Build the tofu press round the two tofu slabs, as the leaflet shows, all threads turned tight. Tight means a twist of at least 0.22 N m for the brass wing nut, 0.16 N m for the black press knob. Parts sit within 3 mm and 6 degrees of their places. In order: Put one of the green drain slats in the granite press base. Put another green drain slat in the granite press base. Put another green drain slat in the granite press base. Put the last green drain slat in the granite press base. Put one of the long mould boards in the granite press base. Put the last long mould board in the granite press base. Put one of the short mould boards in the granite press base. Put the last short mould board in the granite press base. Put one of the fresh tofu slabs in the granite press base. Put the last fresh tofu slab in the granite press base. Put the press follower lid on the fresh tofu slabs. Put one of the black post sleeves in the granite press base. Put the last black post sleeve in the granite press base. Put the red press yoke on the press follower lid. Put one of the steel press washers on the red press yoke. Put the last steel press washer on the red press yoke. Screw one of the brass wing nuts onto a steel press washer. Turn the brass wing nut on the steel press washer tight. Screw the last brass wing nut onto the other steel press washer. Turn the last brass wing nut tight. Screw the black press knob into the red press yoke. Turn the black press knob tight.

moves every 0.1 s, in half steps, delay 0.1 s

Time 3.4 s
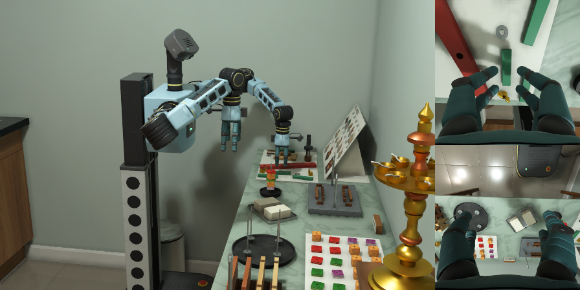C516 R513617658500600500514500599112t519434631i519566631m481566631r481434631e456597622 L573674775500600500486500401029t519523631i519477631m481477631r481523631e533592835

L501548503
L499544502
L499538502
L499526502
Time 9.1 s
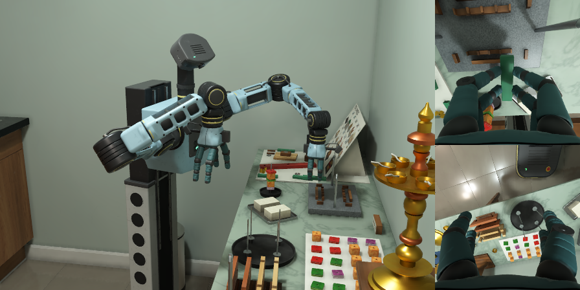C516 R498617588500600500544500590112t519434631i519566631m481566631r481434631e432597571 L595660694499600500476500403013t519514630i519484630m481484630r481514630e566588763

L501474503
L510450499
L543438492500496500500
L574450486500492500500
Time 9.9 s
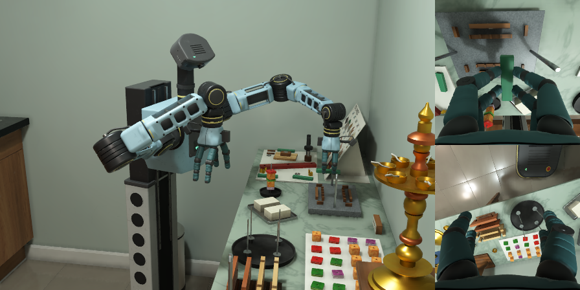C516 R498617588500600500544500590112t519434631i519566631m481566631r481434631e432597571 L609655691499600500480500402013t519514630i519484630m481484630r481514630e568588755

L514604499499498497500e511540476
L503584502
L501552503t500477488i500539473m500538473
hold
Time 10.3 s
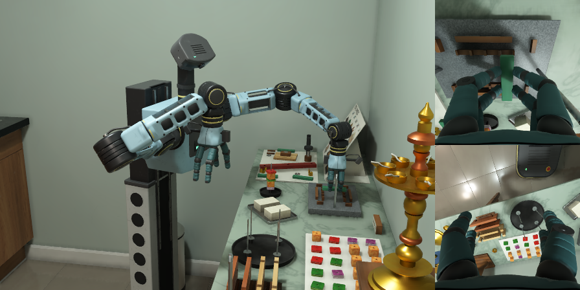C516 R498617588500600500544500590112t519434631i519566631m481566631r481434631e432597571 L613672690499600500482500402013t519514630i519484630m481484630r481514630e571595750

hold
hold
hold
hold
hold
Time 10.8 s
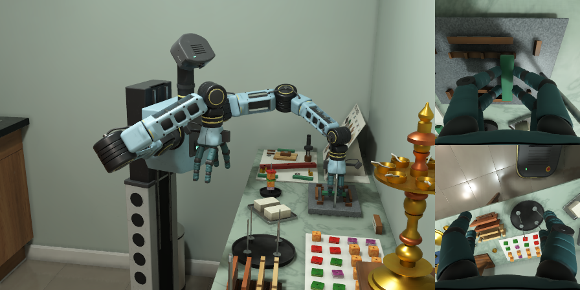C516 R498617588500600500544500590112t519434631i519566631m481566631r481434631e432597571 L614675690500600500482500402013t519514630i519484630m481485630r481514630e571596750

hold
L499500502
L499502502500502500500
L501504503
L501504503
L499506502
L499508502
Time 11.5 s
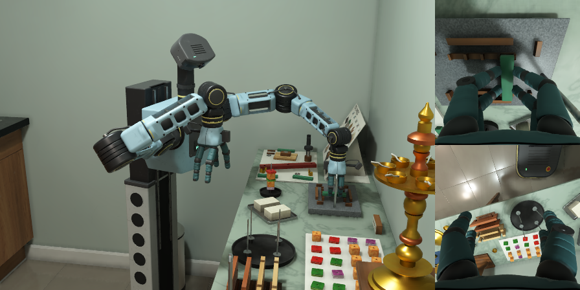C516 R498617588500600500544500590112t519434631i519566631m481566631r481434631e432597571 L614676691500600500481500402013t519514630i519484630m481485630r481514630e571597750

L499510502
L499510502
L499508502
hold
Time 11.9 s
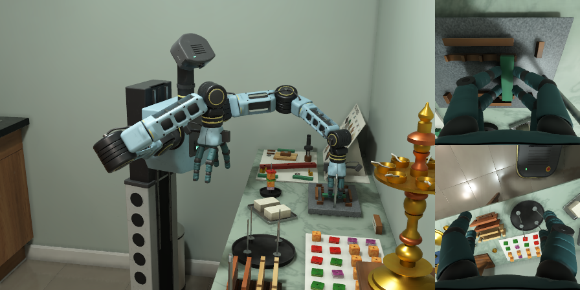C516 R498617588500600500544500590112t519434631i519566631m481566631r481434631e432597571 L614678691500600500481500402013t519514630i519484630m481485630r481514630e571598749

hold
Lt500482492i500531482m500531482r500470483
Lt500494498i500512496m500511496r500489496
Lt500501500i500499500m500499500r500501500
Lt500503500i500497500m500497500r500503500
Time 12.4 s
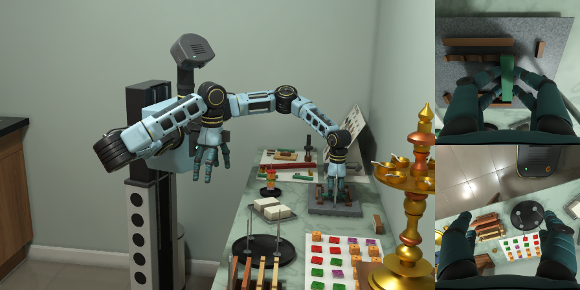C516 R498617588500600500544500590112t519434631i519566631m481566631r481434631e432597571 L614678691500600500481500402015t519515630i519484630m481484630r481515631e571598749

Lt500504500i500495500m500496500r500504500
Lm500497500
Li500498500r500503500
Lt500502500i500498500m500498500r500503500
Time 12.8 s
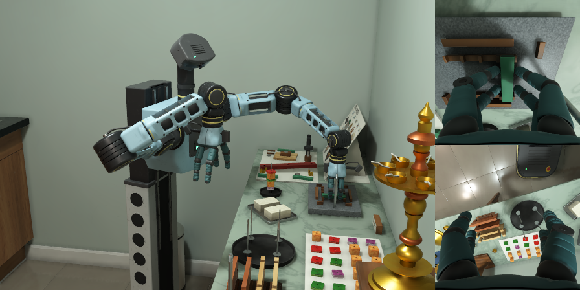C516 R498617588500600500544500590112t519434631i519566631m481566631r481434631e432597571 L614678691500600500481500402024t519519630i519479631m481480630r481520631e571598749

L496494503t500503500m500498500r500503500
L497472505
L497446510t500502501m500498501
L492416530500502500500
L484400553500504500500i500499500
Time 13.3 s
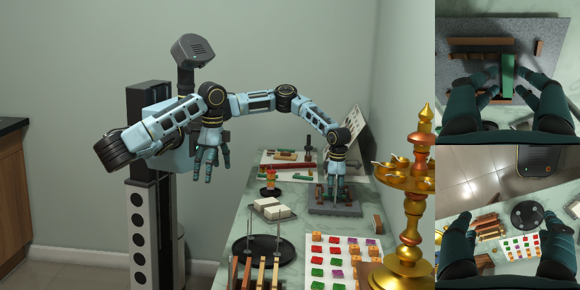C516 R498617588500600500544500590112t519434631i519566631m481566631r481434631e432597571 L614674691500600500481500402028t519522630i519478631m481478631r481522631e571596751

L478394580500506500500
L475396598500506500500
L473402609501506503500e457474597
L471412614501508503500e451484596
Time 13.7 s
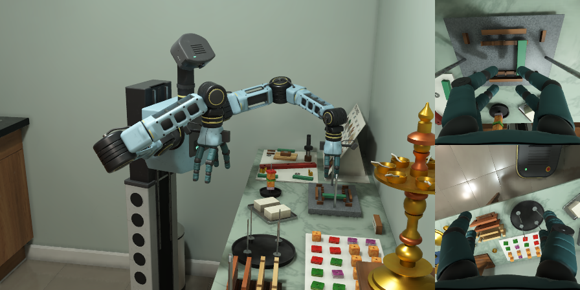C516 R498617588500600500544500590112t519434631i519566631m481566631r481434631e432597571 L611657702501600500478500402030t519523631i519477631m481477631r481522631e566590764

L468442619501508503500
L466478626502510501500
L467526624502508501500
L470564619502508501500
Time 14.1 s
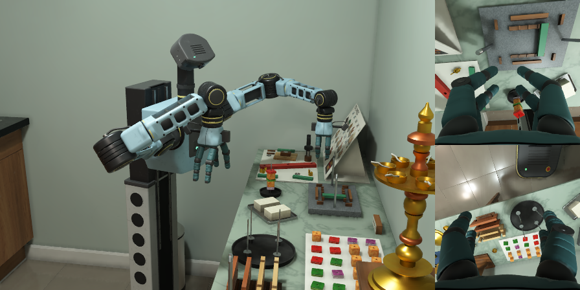C516 R498617588500600500544500590112t519434631i519566631m481566631r481434631e432597571 L606646722501600499474499403030t519523631i519477631m481477631r481522631e557590782

L471588614501508503500
L471594610501508503500
L471592605502508501500
L472588599502506501500
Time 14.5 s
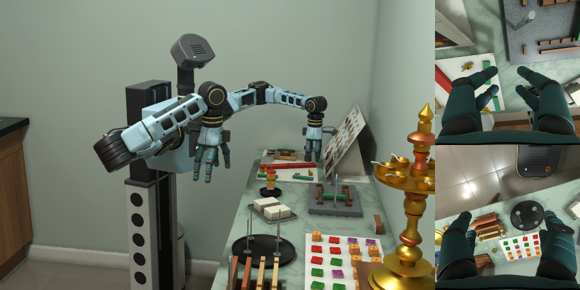C516 R498617588500600500544500590112t519434631i519566631m481566631r481434631e432597571 L601659742500600499469499405030t519523631i519477631m481477631r481522631e546601796

L476574583502506501500
L482556565
L487534539
L492514518501502498500
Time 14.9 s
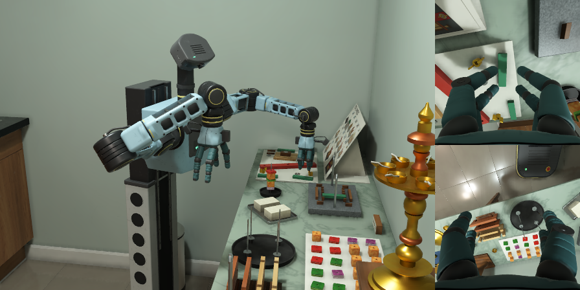C516 R498617588500600500544500590112t519434631i519566631m481566631r481434631e432597571 L597672757499600499466499406030t519523631i519477631m481477631r481522631e536610803

hold
hold
hold
hold
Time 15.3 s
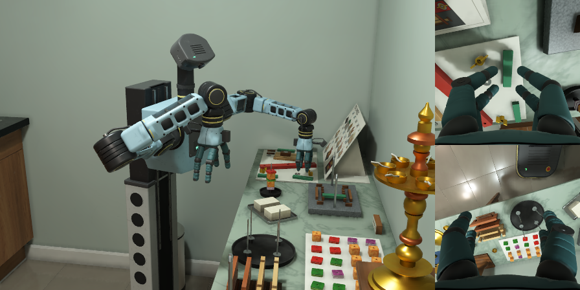C516 R498617588500600500544500590112t519434631i519566631m481566631r481434631e432597571 L596674759500600500465500406030t519523631i519477631m481477631r481522631e534611804

hold
L498500499
hold
hold
L498498499
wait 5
L492512502500502500500
L487526507500504500500
L485540506
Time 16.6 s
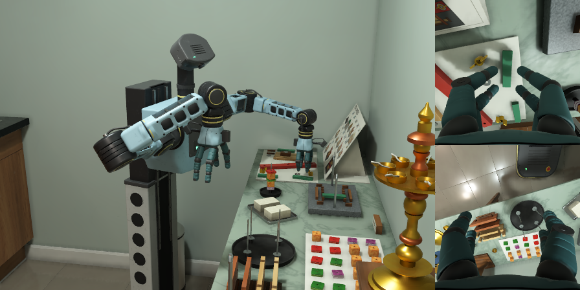C516 R498617588500600500544500590112t519434631i519566631m481566631r481434631e432597571 L596674759500600500465500406030t519523631i519477631m481477631r481523631e534611803

L490544506e502496501
L494542503e508490498
L496536503
L497522501
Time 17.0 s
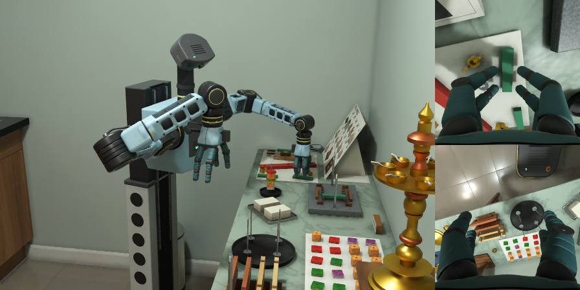C516 R498617588500600500544500590112t519434631i519566631m481566631r481434631e432597571 L594682760500600500463500407030t519523631i519477631m481477631r481522631e534611804

L497510501
hold
hold
hold
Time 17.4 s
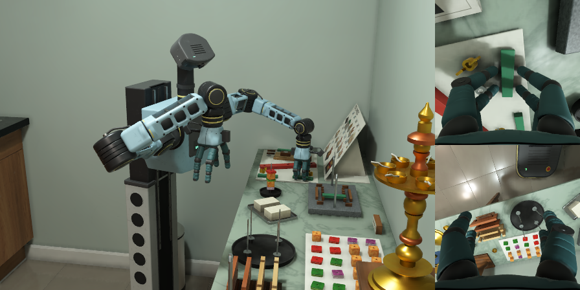C516 R498617588500600500544500590112t519434631i519566631m481566631r481434631e432597571 L594685760500600500463500407030t519523631i519477631m481477631r481522631e534610803

Lt500495500i500504501m500506500r500496501
hold
Lt500495500i500504500r500496500
Lt500495500i500506500m500506500r500494500
Lt500496500i500506500
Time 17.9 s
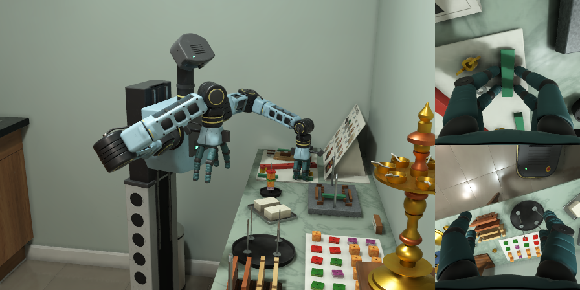C516 R498617588500600500544500590112t519434631i519566631m481566631r481434631e432597571 L594685760500600500463500407021t519518631i519480631m481482631r481519631e534610803

Lt500490496i500517494m500517494r500484494
Lt500480490i500530484m500531483r500470484
Lt500486493i500523489m500524488r500478489
Lt500487494m500522489
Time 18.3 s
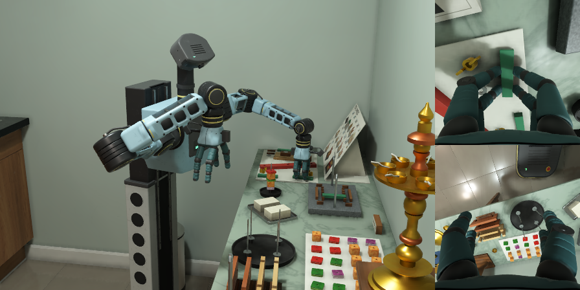C516 R498617588500600500544500590112t519434631i519566631m481566631r481434631e432597571 L594685760500600500463500407014t519515630i519484631m481485631r481515631e534610804

L498500499t500484492i500526486m500527485r500474486
Lt500481491i500530483m500531482r500470483
Lt500479490i500532481m500533480r500468481
Lt500478489i500534479m500534478r500466479
hold
L498496499
L498474499m500534478
L500446496
L504414484
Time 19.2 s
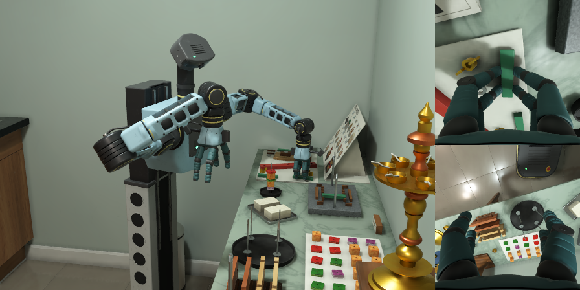C516 R498617588500600500544500590112t519434631i519566631m481566631r481434631e432597571 L594684760500600500463500407014t519514630i519484631m481485631r481515631e534610804

L510394469500498500500
L518384448500494500500
L522384432502492501500
L523384421502492501500
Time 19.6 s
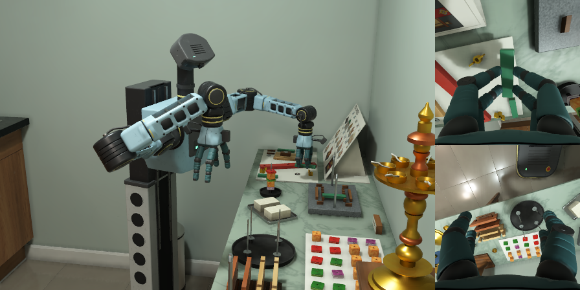C516 R498617588500600500544500590112t519434631i519566631m481566631r481434631e432597571 L596667755500600500464500407014t519514630i519484631m481485631r481515631e535608803

L526386416500492500500
L527394410499492502500
L531408403500490500500e568440432
L534442391500488500500e571444418
